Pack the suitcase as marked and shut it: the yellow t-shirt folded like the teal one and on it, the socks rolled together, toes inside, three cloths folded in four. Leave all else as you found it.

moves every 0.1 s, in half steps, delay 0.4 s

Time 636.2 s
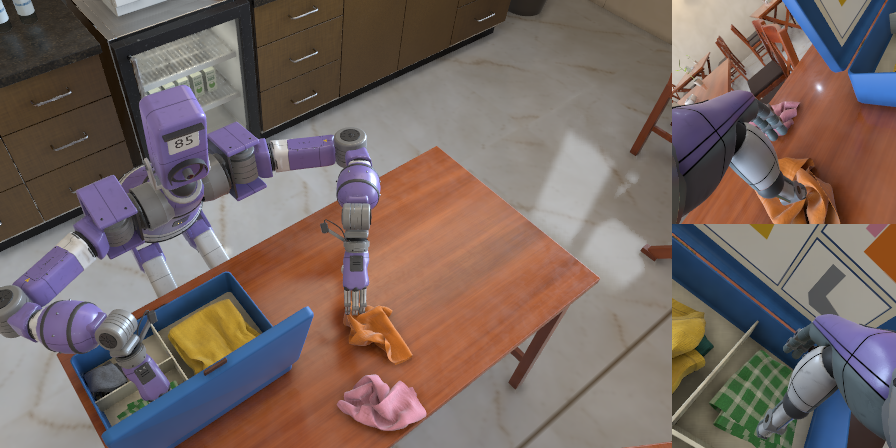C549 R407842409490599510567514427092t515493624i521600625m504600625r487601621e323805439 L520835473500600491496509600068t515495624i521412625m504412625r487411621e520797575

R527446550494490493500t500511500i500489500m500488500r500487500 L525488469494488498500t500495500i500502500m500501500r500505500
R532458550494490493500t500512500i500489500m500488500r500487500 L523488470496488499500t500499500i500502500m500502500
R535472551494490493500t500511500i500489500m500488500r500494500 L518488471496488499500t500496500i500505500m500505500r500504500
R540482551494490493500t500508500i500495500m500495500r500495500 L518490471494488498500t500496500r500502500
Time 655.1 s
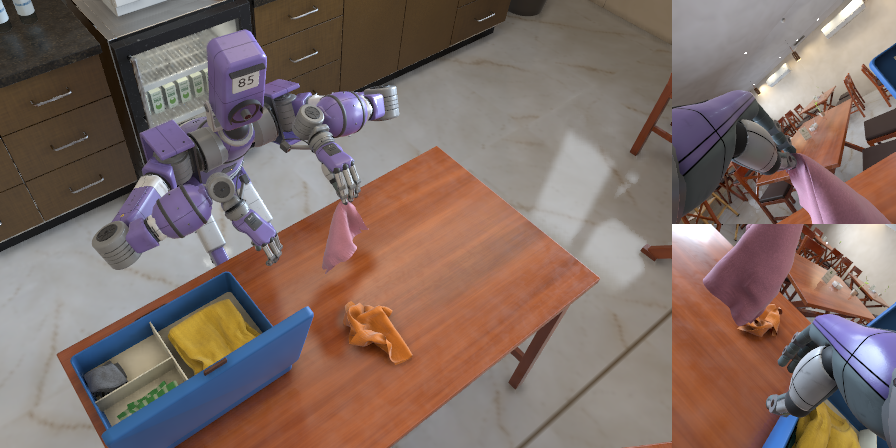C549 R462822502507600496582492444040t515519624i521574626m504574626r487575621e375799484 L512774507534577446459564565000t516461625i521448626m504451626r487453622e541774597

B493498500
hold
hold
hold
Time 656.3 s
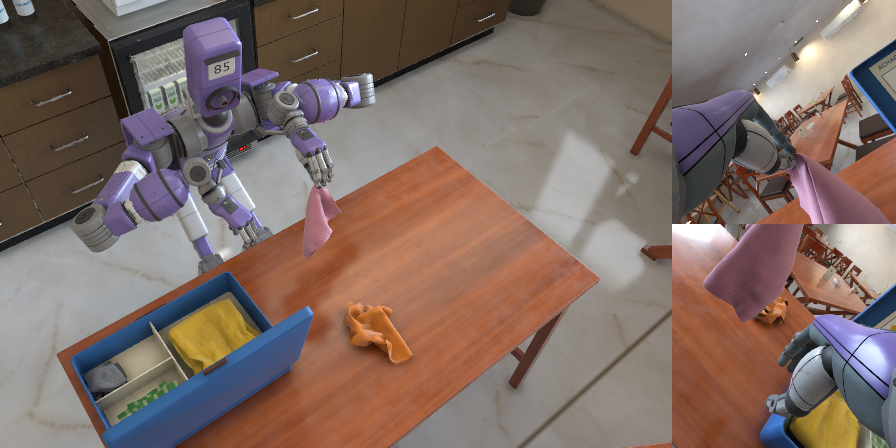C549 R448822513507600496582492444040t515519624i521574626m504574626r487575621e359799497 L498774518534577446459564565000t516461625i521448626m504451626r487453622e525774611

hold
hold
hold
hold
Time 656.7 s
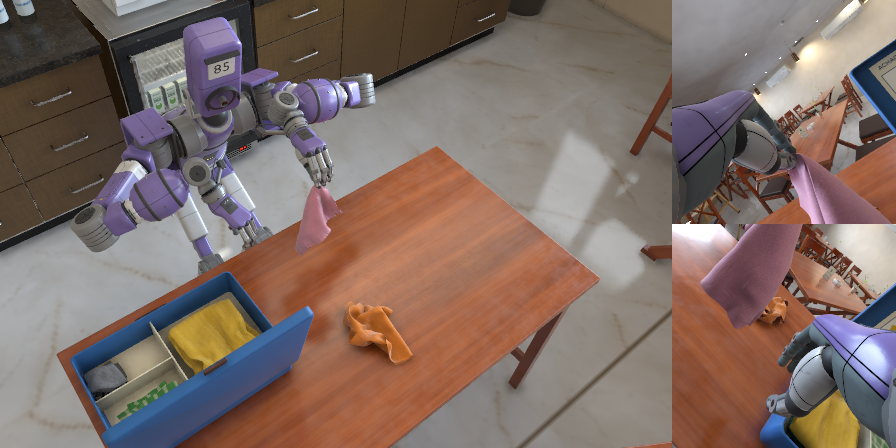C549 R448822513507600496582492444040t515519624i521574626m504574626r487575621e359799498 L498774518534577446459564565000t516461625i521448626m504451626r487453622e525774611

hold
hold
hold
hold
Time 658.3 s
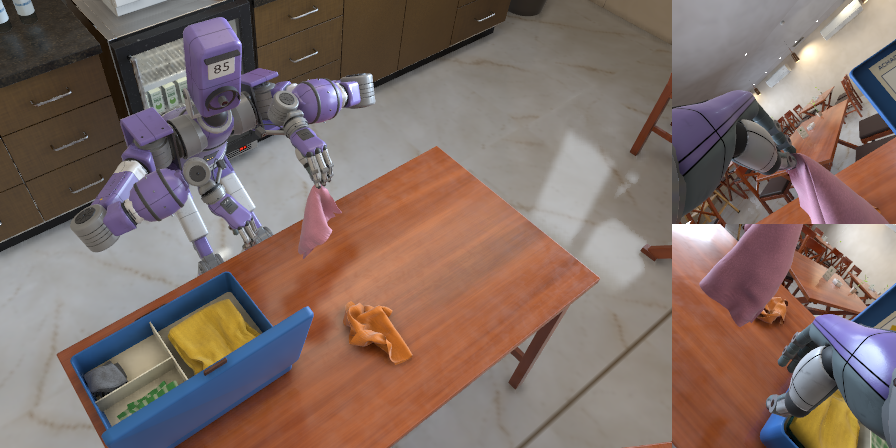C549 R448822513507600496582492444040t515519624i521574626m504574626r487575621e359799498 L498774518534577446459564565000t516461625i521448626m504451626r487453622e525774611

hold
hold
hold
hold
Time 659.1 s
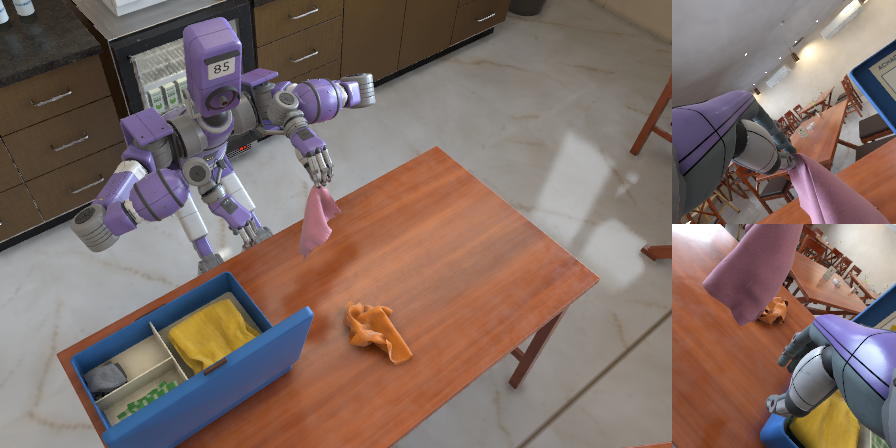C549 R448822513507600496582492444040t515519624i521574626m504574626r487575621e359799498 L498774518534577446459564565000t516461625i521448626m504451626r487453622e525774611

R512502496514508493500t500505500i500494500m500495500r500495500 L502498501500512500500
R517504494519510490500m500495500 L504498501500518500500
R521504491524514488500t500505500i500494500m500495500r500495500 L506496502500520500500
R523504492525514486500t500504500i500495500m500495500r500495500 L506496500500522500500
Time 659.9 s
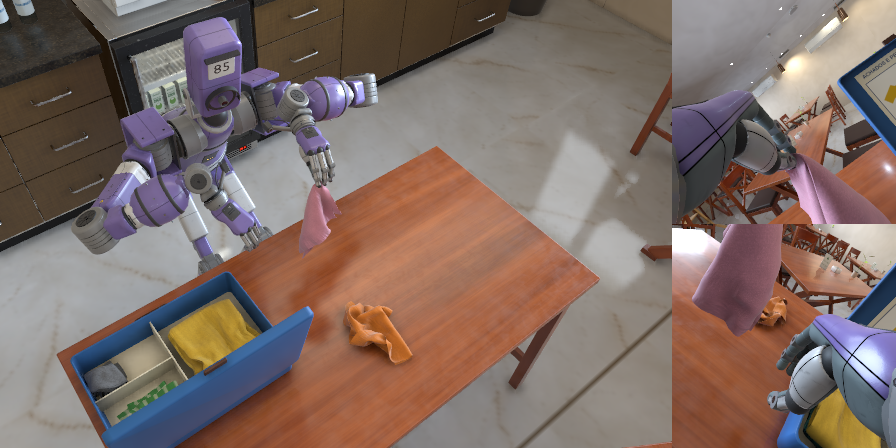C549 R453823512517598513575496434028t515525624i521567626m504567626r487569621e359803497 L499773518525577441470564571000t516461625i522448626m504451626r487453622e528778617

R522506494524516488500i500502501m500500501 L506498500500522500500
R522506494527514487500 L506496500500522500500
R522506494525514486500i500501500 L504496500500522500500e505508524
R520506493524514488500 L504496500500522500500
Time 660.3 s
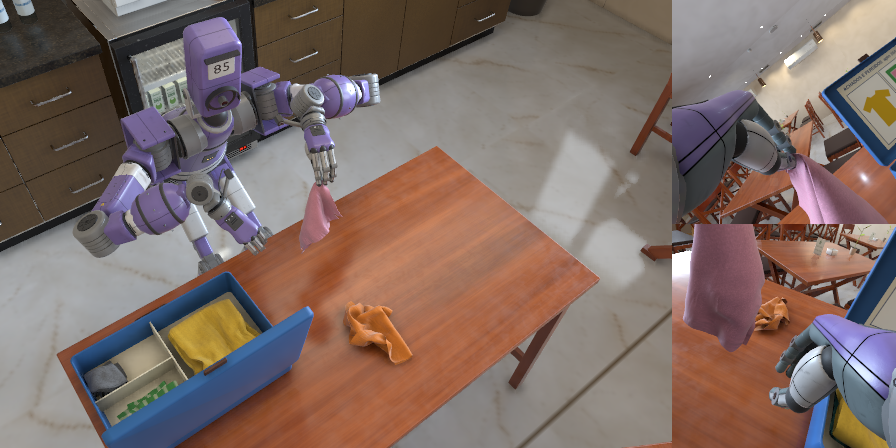C549 R458824511527592527569501427019t515530623i521563625m504565625r487566621e358805498 L499772518516577438481564574000t515461625i522448626m504451626r487453622e530781621

R522506494524514488500 L504496501500522500500
R523506492525516486500 L506496500499524502500
R522506494525514486500e499512502 L507496499499524502500
R522506494525514486500e499512502 L506496500500522500500
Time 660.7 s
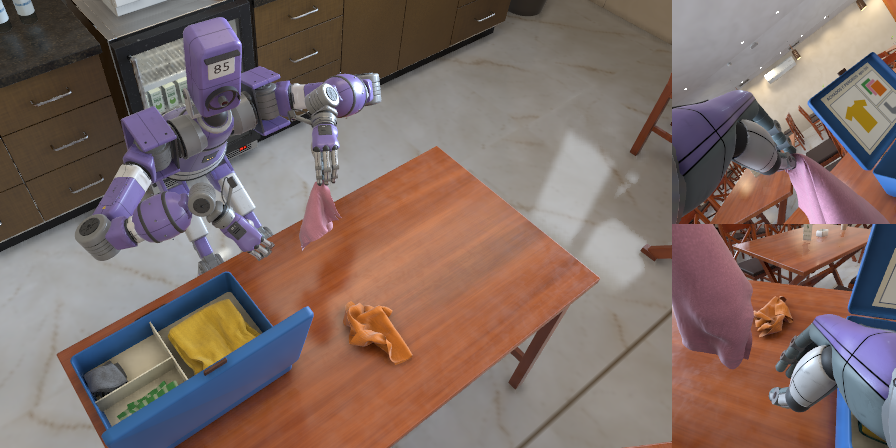C549 R464825510541581542560511420022t515528624i521565625m504566626r487566621e359810498 L500771518504577436496564577000t515461625i522448626m504451626r487453622e531784626

R522506494525516486500e499516502 L504494500500522500500
R521506496525516486500e501518503 L504496500500522500500
R521508496525514486500e501518503 L504496500498522499500
R522508494525514486500 L506496500500524500500
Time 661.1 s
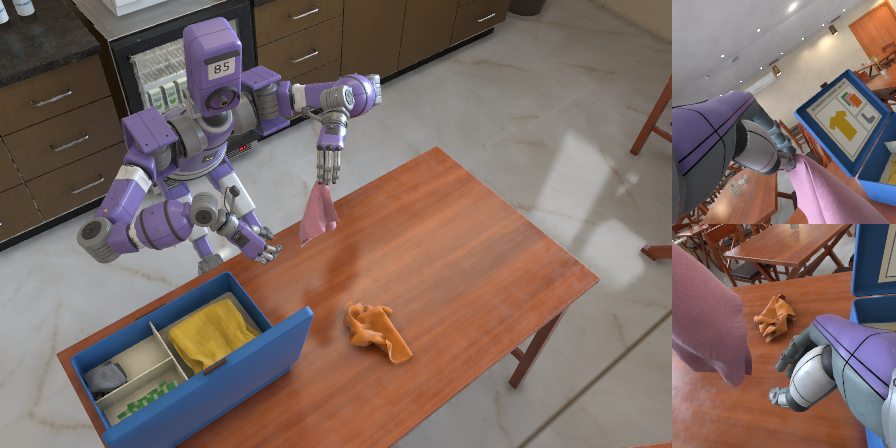C549 R469825509552569550553520418022t515528624i521565625m504566626r487566621e359812498 L501771518493577436508564576000t515461625i522448626m504451626r487453622e531787627

R521508496524514488500 L507496499500522500500
R519506497522512489500 L505498498500518500500
R514504497515508491500 L503498499500512500500
R505502498506504496500 L500500500500506500500
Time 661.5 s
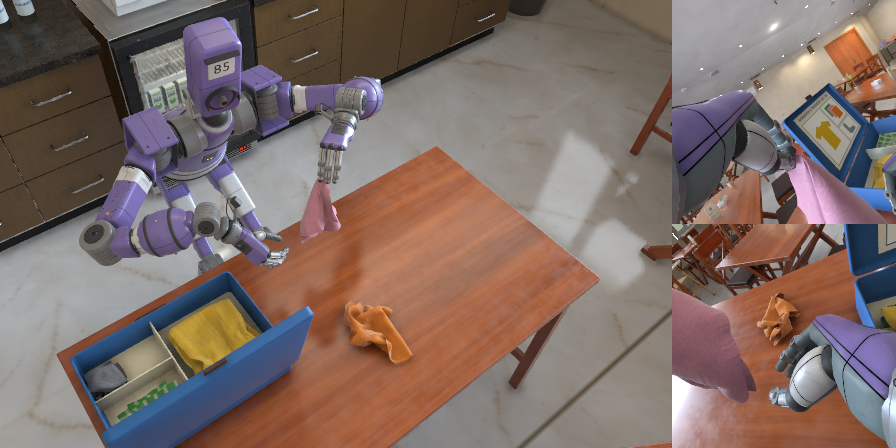C549 R474826508565551556546533417022t515528624i521565625m504566626r487566621e359817499 L502769518481577438522564573000t515461625i522448626m504451626r487453622e532790625

hold
hold
R500500500
hold
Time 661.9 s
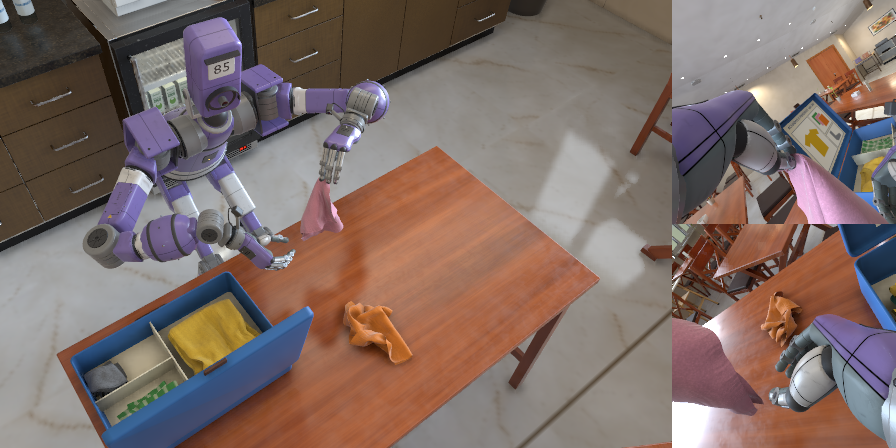C549 R478827508572540557543540419022t515528624i521565625m504566626r487566621e360820499 L502769518475576440529565571000t515461625i522448626m504451626r487453622e532792622

hold
hold
hold
hold
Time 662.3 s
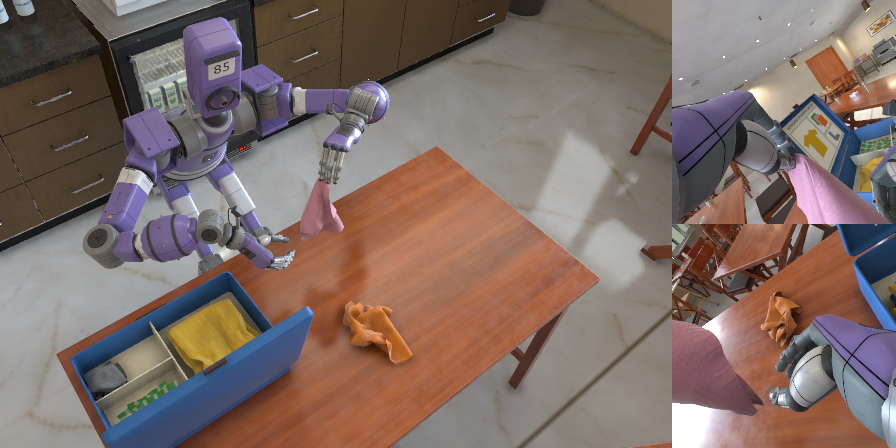C549 R478827508572540557542540419022t515528624i521565625m504566626r487566621e360820499 L502769518475576440529564571000t515461625i522448626m504451626r487453622e532792622

hold
hold
hold
hold
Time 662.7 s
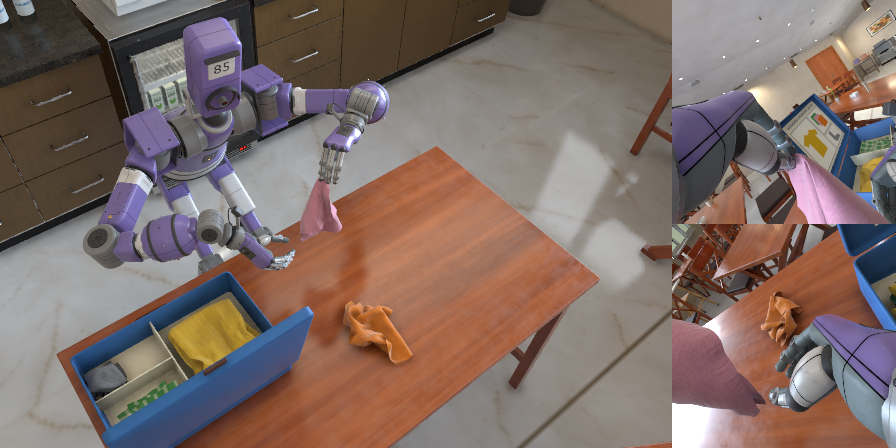C549 R478827508572540557542539418022t515528624i521565625m504566626r487566621e360820499 L502769518475576440529564571000t515461625i522448626m504451626r487453622e532792622

R496488494494496498500t500498500i500502500m500501499r500501500 L499502504500508500500
R489474489488492493500t500497500i500503500m500503499r500503500 L496506509500518500500
R484464485480488490500m500503500 L493508512500526500500
R484458485475484488500 L490510515500532500500
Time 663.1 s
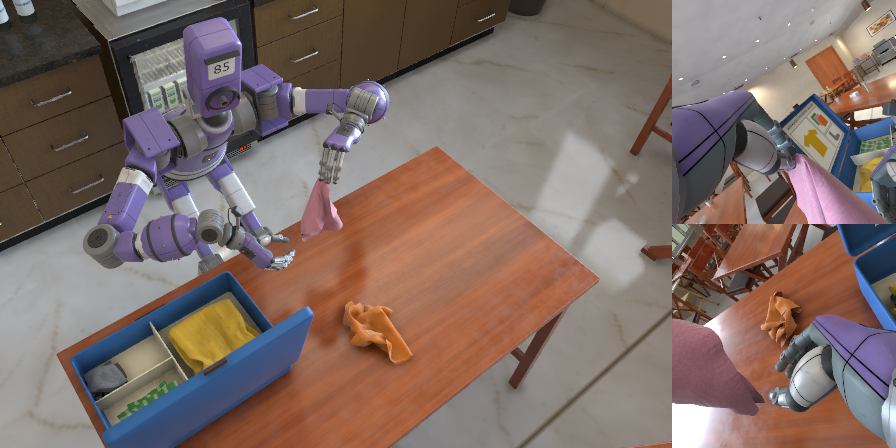C549 R478827508572540557542539418022t515528624i521565625m504566626r487566621e360820499 L502769518475576440529564571000t515461625i522448626m504451626r487453622e532792622

R486454486476482486500 L490512515500534500500
R490454492476482486500 L488512514500534500500e496510473
R494454493475482488500 L490510515500534500500e495504474
R497454497475482488500 L490510515500534500500
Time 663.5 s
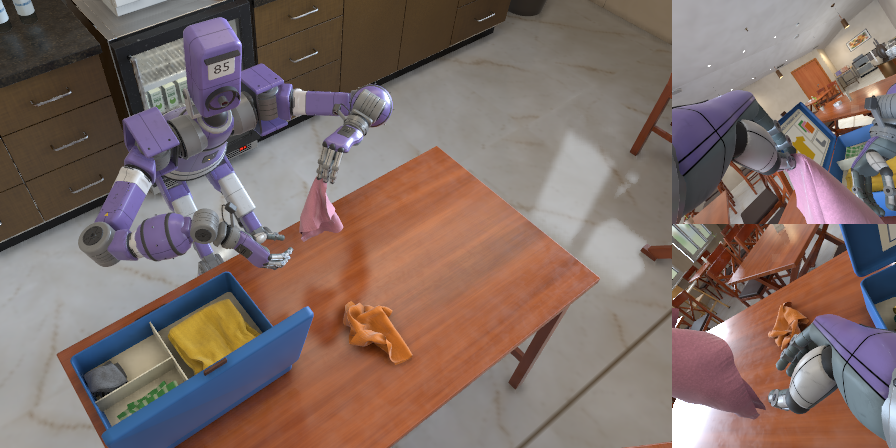C549 R475821505570543557550528418027t515526624i521568625m504568625r487569621e358818499 L500770521467576445540564565000t515461625i522448626m504451626r487453622e532794620

R499456502476482486500 L490512515500532500500
R500452504476482486500e503488497 L488512514503532499500
R502454512476484486500 L488512514503534499500
R504456517475484488500 L488512514500534500500
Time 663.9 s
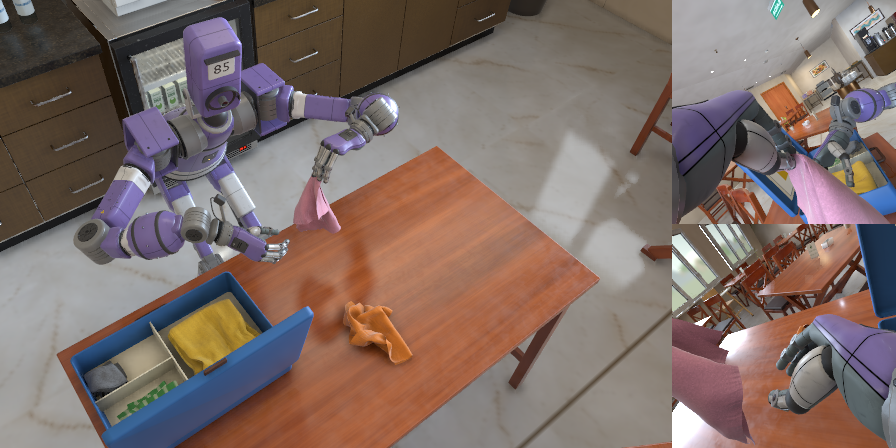C549 R473810504566548558564504423028t515525624i521568625m504569626r487569621e356815499 L497773525452576456557565551000t515461625i522449626m504451626r487453622e531798613

R506454522475482488500 L488512513500534500500
R509456525476482486500 L488510513500532500500
R509464521481486488500 L489508511500526500500
R507474516486490492500 L493508508500518500500
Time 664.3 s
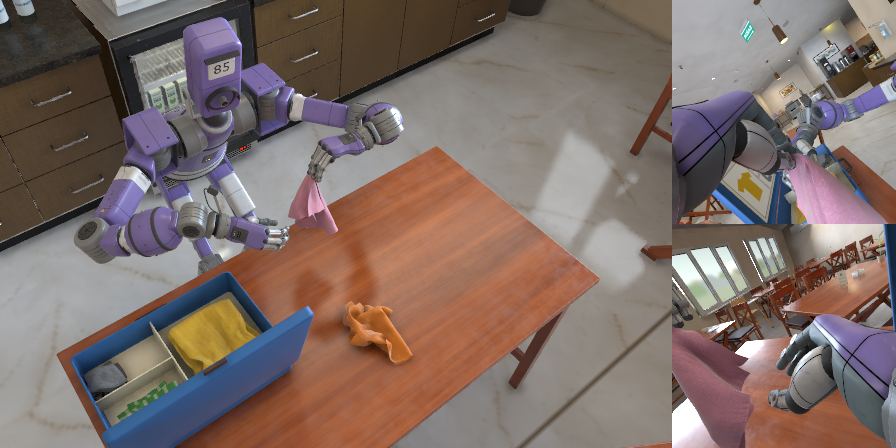C549 R473800506564552557573483434028t515525624i521568625m504569626r487569621e357813499 L494776529443577470568564535000t515461625i522449626m504451626r487453622e529799605

R503486510 L496504505502510501500
hold
R499500502500500500500
hold
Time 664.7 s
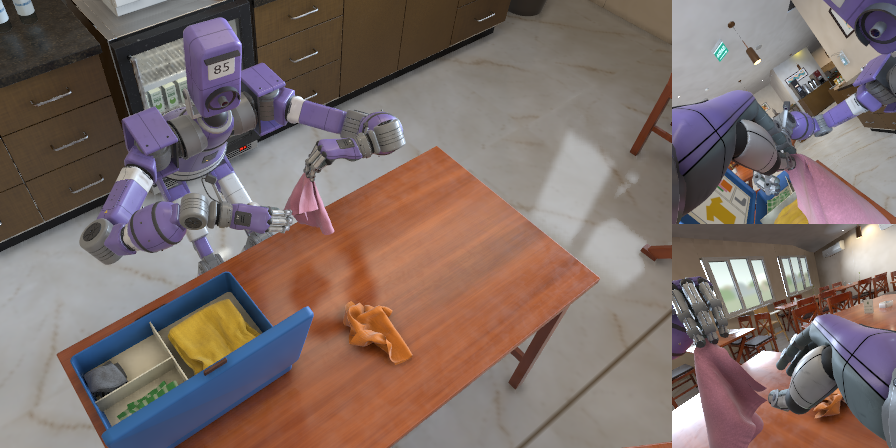C549 R475792510562556555577467446028t515525624i521568625m504569626r487569621e361813497 L492777532438576481573565521000t515461625i522449626m504451626r487453622e526800599

hold
hold
hold
hold
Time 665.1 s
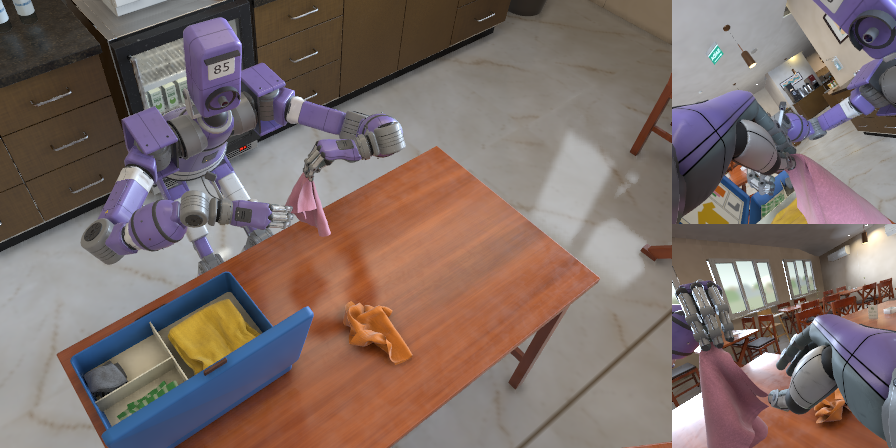C549 R475792511562556555577467446028t515525624i521568625m504569626r487569621e361812497 L492778532438576483573565520000t515461625i522449626m504451626r487453622e526800598

hold
hold
hold
hold
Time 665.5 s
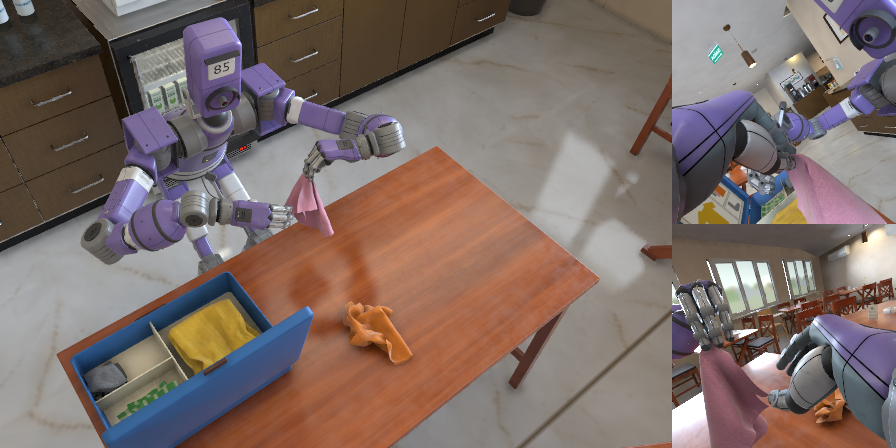C549 R475792511562556555577467446028t515525624i521568625m504569626r487569621e361812497 L492778532438576483573565521000t515461625i522449626m504451626r487453622e526800598

hold
hold
hold
hold
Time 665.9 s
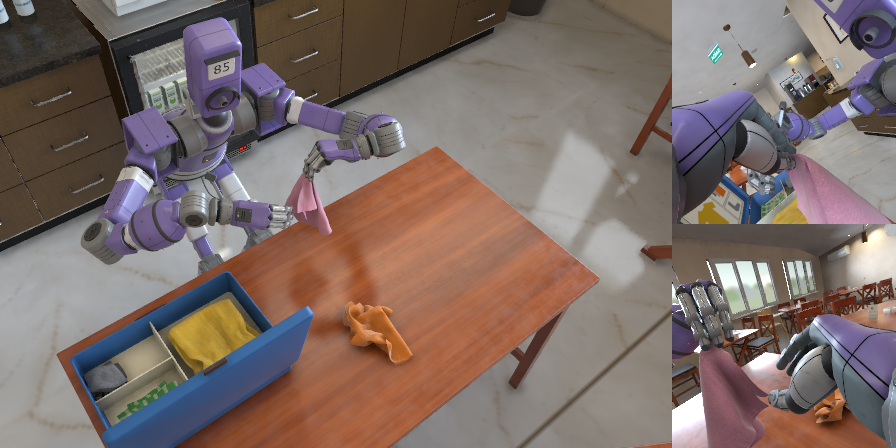C549 R475792511562556555577467446028t515525624i521568625m504569626r487569621e361812497 L492778532438576483574565521000t515461625i522449626m504451626r487453622e526800598

hold
hold
hold
hold
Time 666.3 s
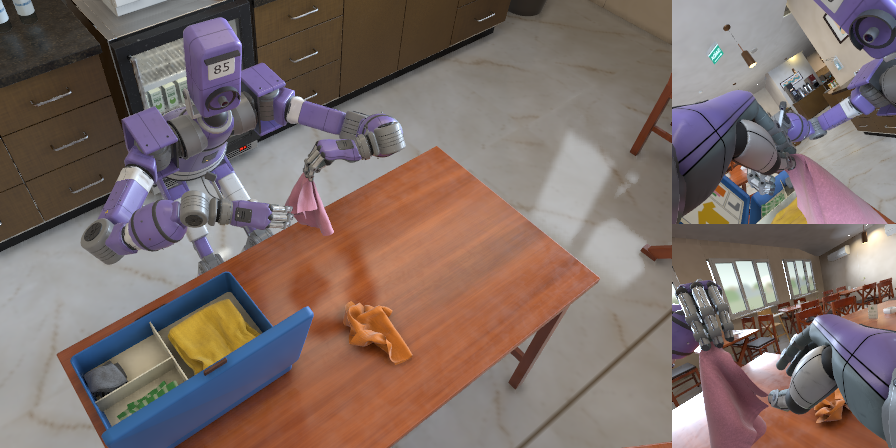C549 R475792511562556555577467446028t515525624i521568625m504569626r487569621e361812497 L492778532438576483573565521000t515461625i522449626m504451626r487453622e526800598

hold
hold
hold
hold
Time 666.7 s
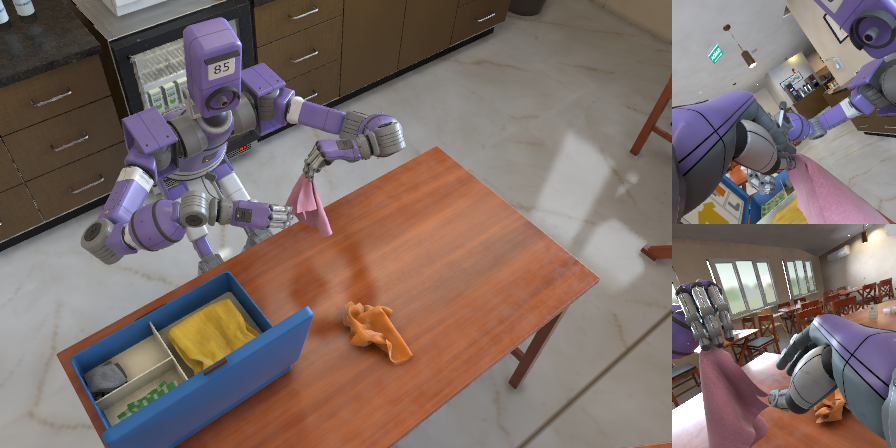C549 R475792511562556555577467446028t515525624i521568625m504569626r487569621e361812497 L492778532438576483573565521000t515461625i522449626m504451626r487453622e526800598

hold
hold
hold
hold
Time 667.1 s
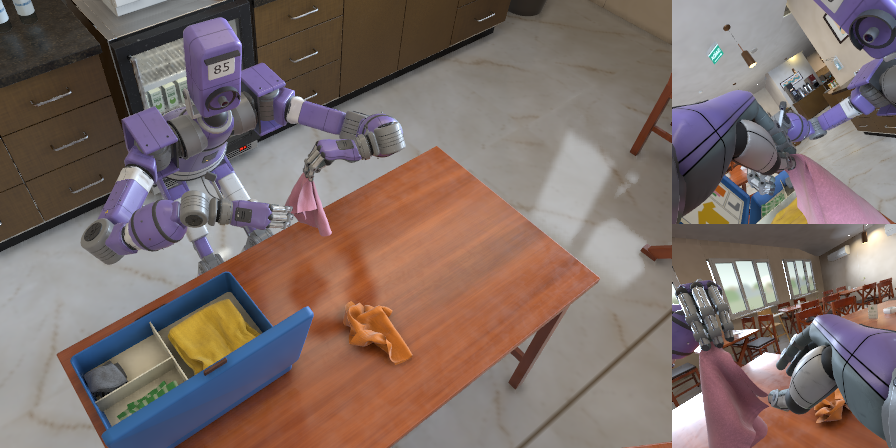C549 R475792511562556555577467446028t515525624i521568625m504569626r487569621e361812497 L492778532438576483573565521000t515461625i522449626m504451626r487453622e526800598

hold
R510506508
R519514516
R525520523
R525520523
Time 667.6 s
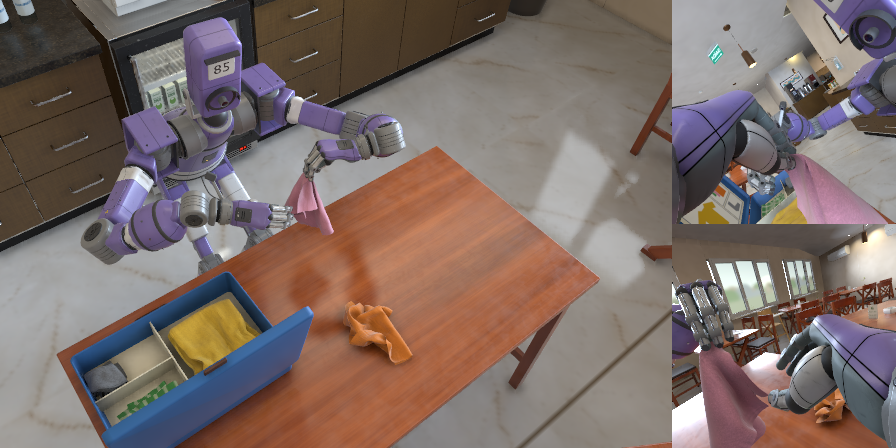C549 R475792511562556555577467446028t515525624i521568625m504569626r487569621e361812497 L492778532438576483573565521000t515461625i522449626m504451626r487453622e526800598

R523518522
R519516518
R517516516
R514512512e509500499
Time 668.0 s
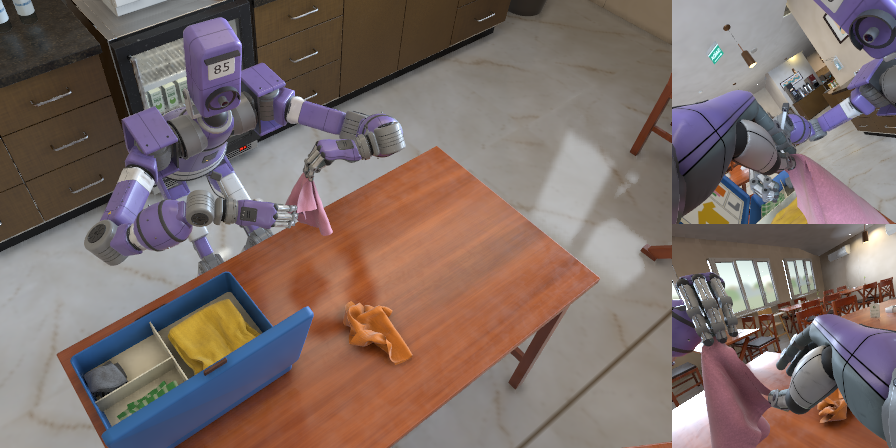C549 R479795514562556555578467446028t515525624i521568625m504569626r487569621e365814497 L492778532438576483574565521000t515461625i522449626m504451626r487453622e526800598

R513510512
R509508510
R507506505
R504504501
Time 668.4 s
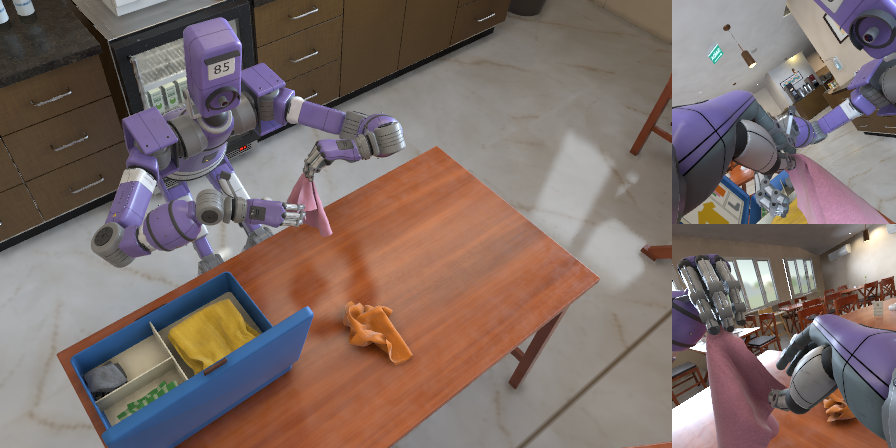C549 R483798518562556555578467446028t515525624i521568625m504569626r487569621e368815497 L492778532438576483574565521000t515461625i522449626m504451626r487453622e526800598

hold
hold
hold
Rt500505500i500495500m500494500r500495500
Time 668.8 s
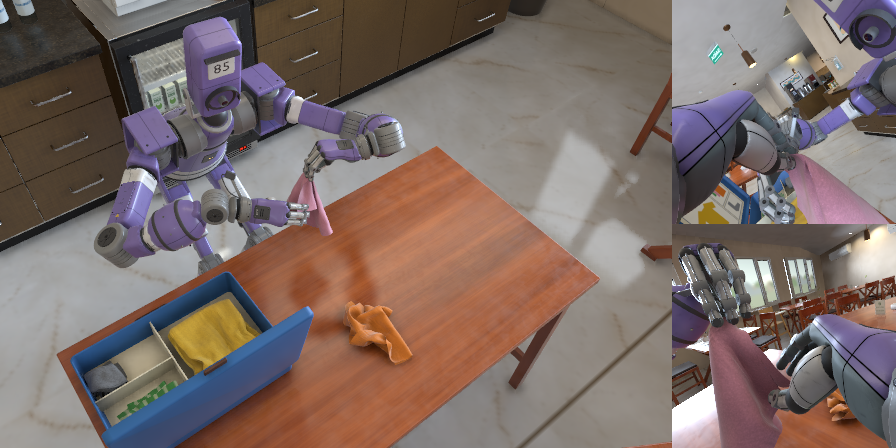C549 R485800520562556555578467446028t515525624i521568625m504569626r487569621e369816496 L492778532438576483573565521000t515461625i522449626m504451626r487453622e526799599

hold
Rt500505500i500495500m500494500
Rt500504500i500495500m500494500r500495500
Rt500504500i500495500m500494500
Rt500504500i500495500m500494500r500495500
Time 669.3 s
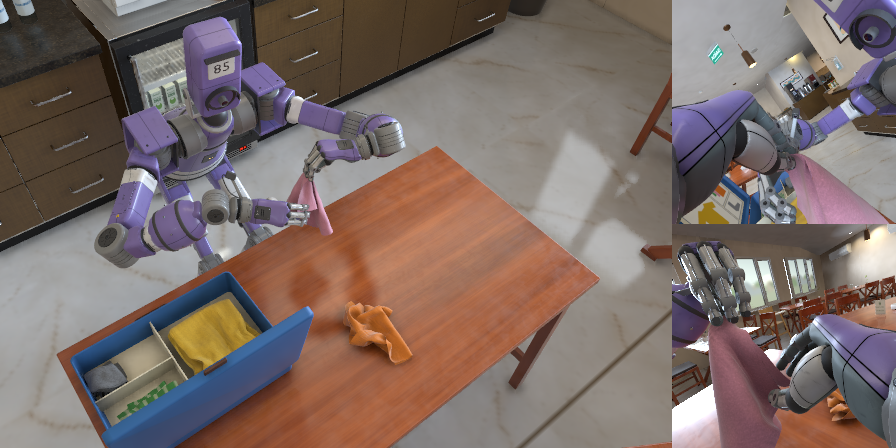C549 R485800520562556555577467446021t515529624i521565625m504564626r487565621e369816496 L492778532438576483573565521000t515461625i522449626m504451626r487453622e526799599

Rt500504500i500494500m500494500r500495500
Rt500504500i500495500m500494500r500495500
Rt500504500i500494500m500494500r500495500
Rt500504500i500495500r500495500
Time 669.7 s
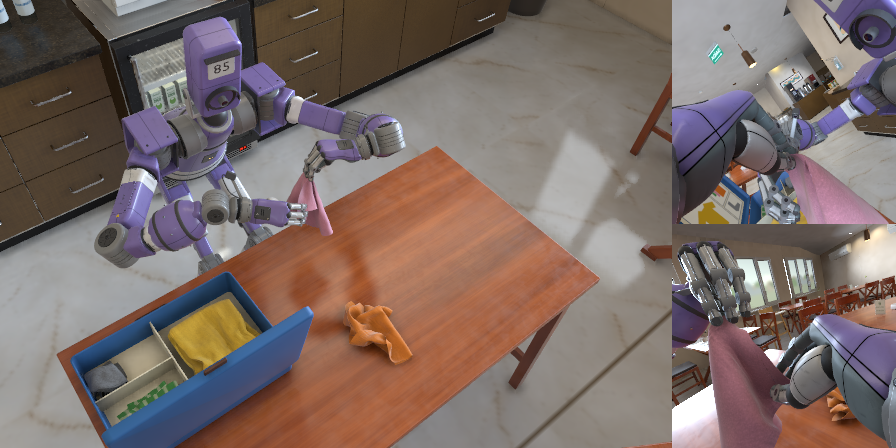C549 R485800520562556555577467446010t515533624i521559626m504558626r487560621e369816496 L492778532438576483573565521000t515461625i522449626m504451626r487453622e526799599

Rt500505500i500494499m500496499r500495500
Rt500505500i500494498m500496499r500495500
Rt500506500r500495500
Rt500507500r500496500
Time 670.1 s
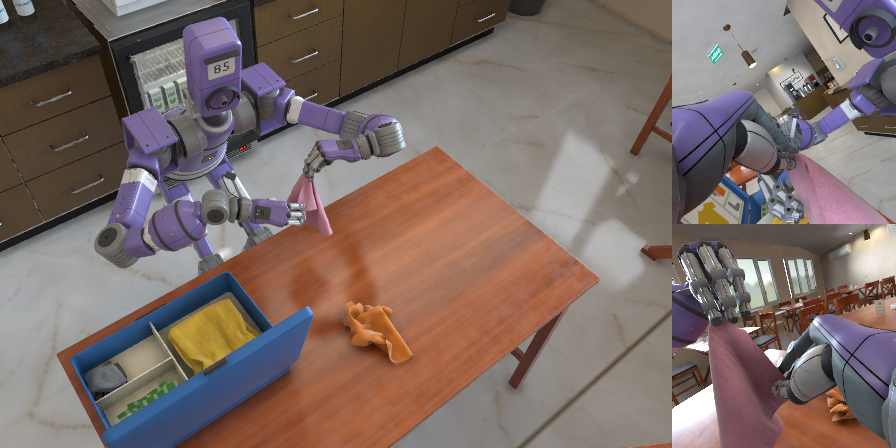C549 R485800520562556555577467446000t515538624i521553626m504551626r487554622e369816496 L492778532438576483573565521000t515461625i522449626m504451626r487453622e526799599

Rt501508498i499496499
Rt501512495i498493497m500496498
Rt502518494i498488496m500494498
hold
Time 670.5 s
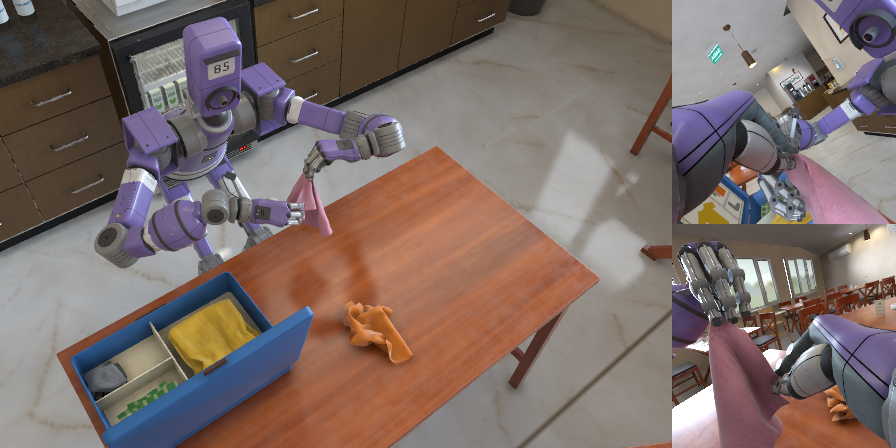C549 R485800520562556555577467446000t515539626i522551626m504549626r487548622e369816496 L492778532438576483574565521000t515461625i521449626m504451626r487453622e526799599

Rt502518495
hold
hold
hold
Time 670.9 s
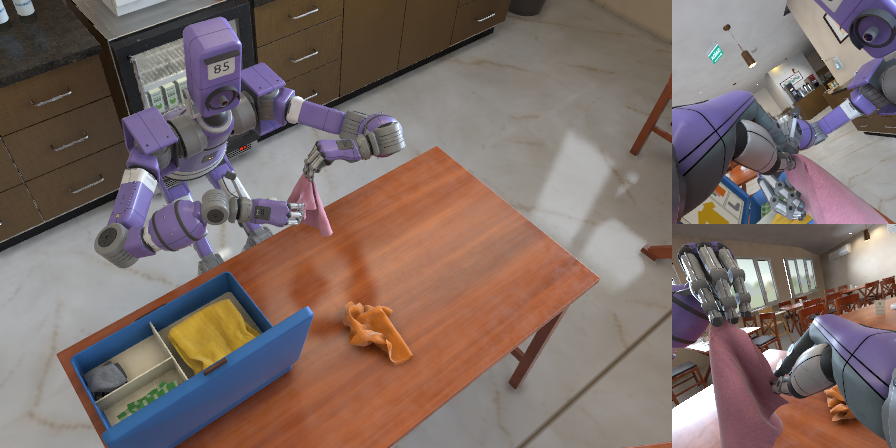C549 R485800520562556555577467446000t515540626i521551626m503547626r487547622e369816496 L492778532438576483574565521000t514461625i521449626m504451626r487453622e526799599

hold
R495494496495504502500
R489486491488508502500
R483476489483514504500
R481472488483516506500
R484470487481516505500
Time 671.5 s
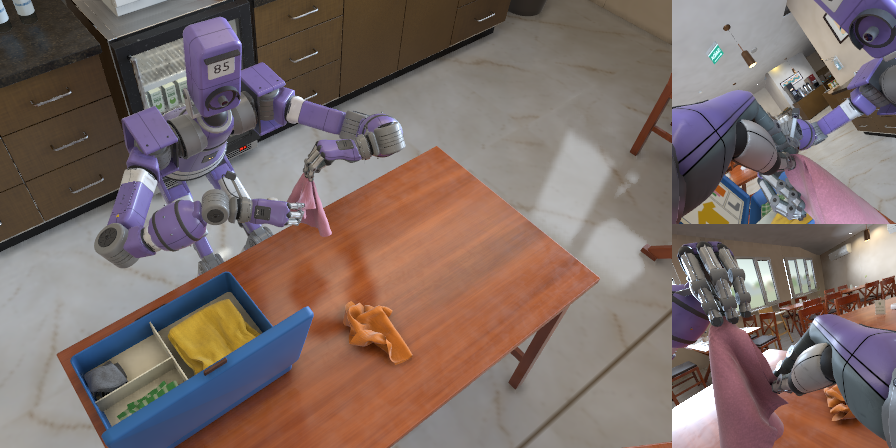C549 R485800520562557554577466446000t515540626i522551626m503547626r487547622e369815496 L492778532438576483573565521000t514461625i521449626m504451626r487453622e526799599

R485472490479516504500
R488472493478518506500
R489472496477518508500
R490470498477518508500
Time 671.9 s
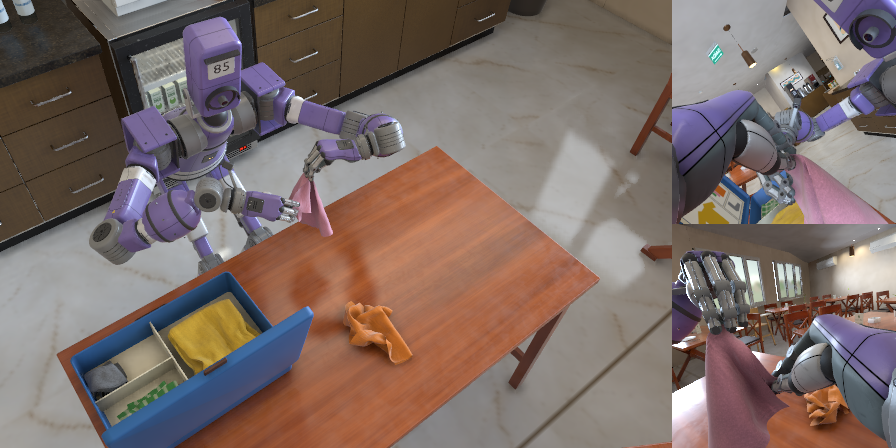C549 R481794516566565539572461442000t515540626i522551626m503547626r487547622e367809496 L492778532438576483573565521000t514461625i521449626m504451626r487453622e526799599

R489470500475520507500
R491470501475520507500
R491470501475520509500
R493470501475520509500e526448504
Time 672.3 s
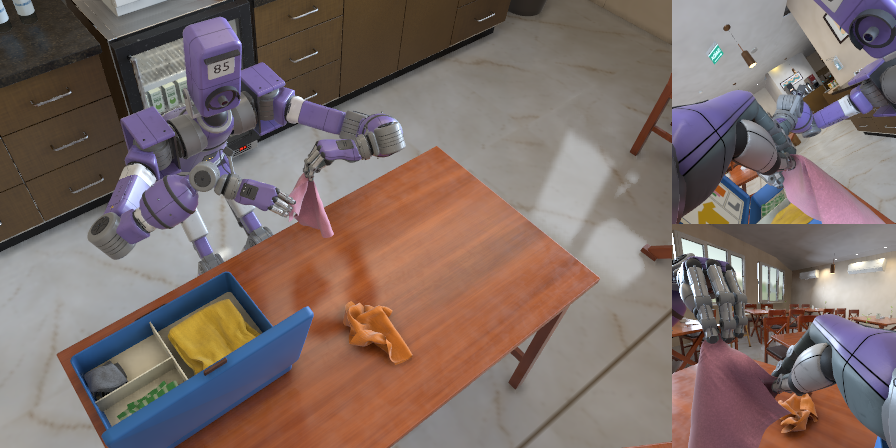C549 R479788514566573517566455440000t515540626i522551626m503547626r487547622e369802495 L492778532438576483573565521000t514461625i521449626m504451626r487453622e526799599

R495472502477520508500
R496476505480516507500
R497484503487512506500
R499490502493506501500
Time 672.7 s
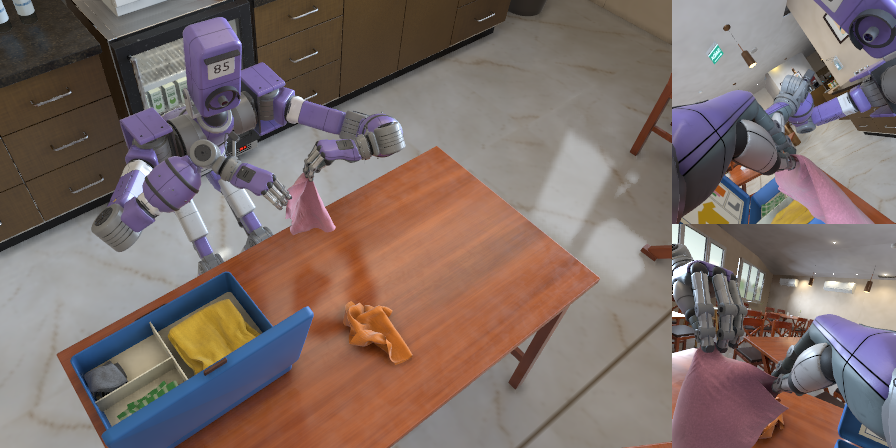C549 R477782513562578493560447440000t515540626i522551626m503547626r487547622e374793496 L492778532438576483573565521000t514461625i522449626m504451626r487453622e526799599

hold
hold
hold
hold
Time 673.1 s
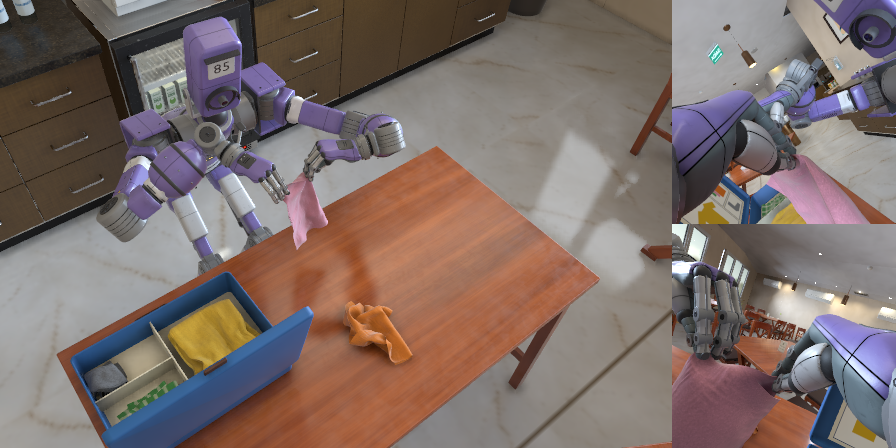C549 R476778513558579479556443440000t515540626i522551626m503547626r487547622e378787496 L492778532438576483573565521000t514461625i522449626m504451626r487453622e526799599

hold
hold
hold
hold
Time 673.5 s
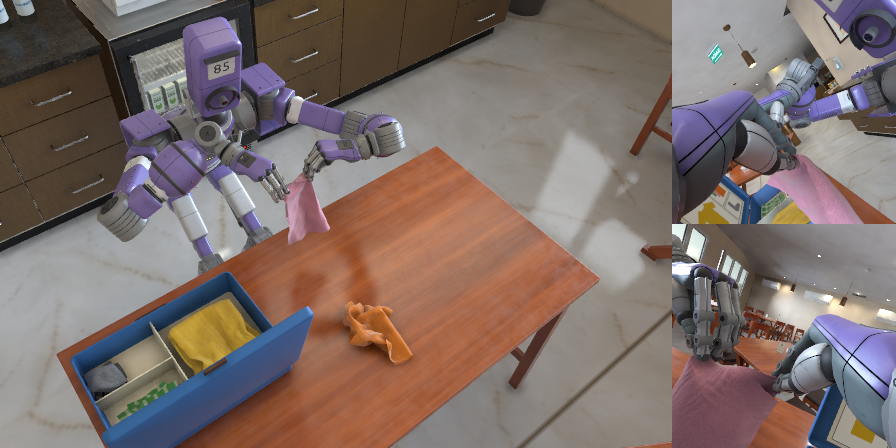C549 R476778514558578479556442441000t515540626i522551626m503547626r487547622e379787497 L492778532438576483573565521000t514461625i522449626m504451626r487453622e526799599

hold
hold
hold
hold
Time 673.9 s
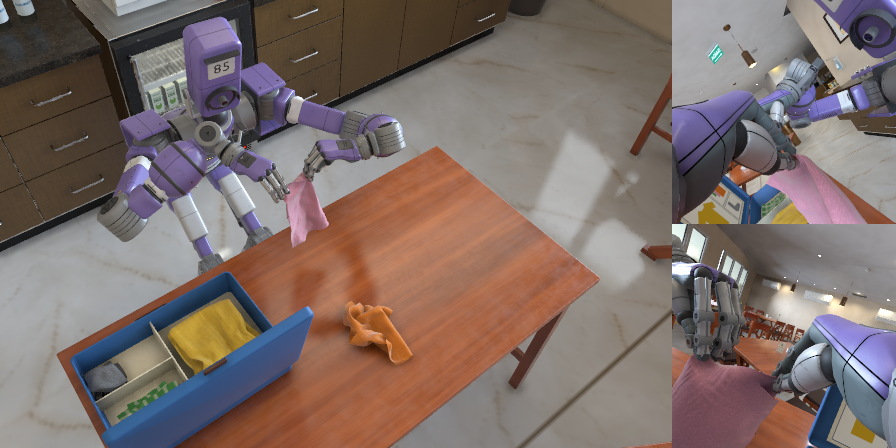C549 R476778514558578479556442441000t515540626i522551626m503547626r487547622e379787497 L492778532438576483573565521000t514461625i522449626m504451626r487453622e526799599

hold
R498498499499500502500 L500500500501492498500
L503500499501482498500
R500496500 L503500499501474498500
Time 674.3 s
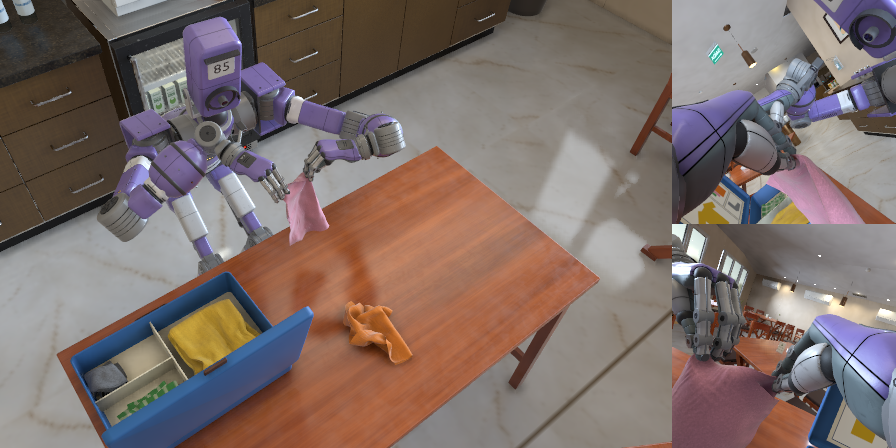C549 R476778514558578479556442440000t515540626i522551626m503547626r487547622e379787497 L492778532438576483573565521000t514461625i522449626m504451626r487453622e526799599

R502494501500502500500 L503500499500470500500e519506549
L503502499500468500500
R500496500499500502500 L503502499501468498500
R500494500497500501500 L501500498501468498500
